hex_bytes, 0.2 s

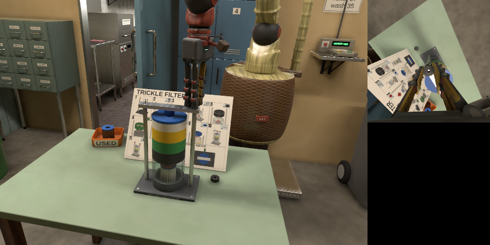R 44 242 735, 0 100 0, -61 0 -79, 28. Camera 572, 1 40 92, 100 -4 0

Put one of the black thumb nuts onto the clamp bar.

80180080080A804D3CDA9
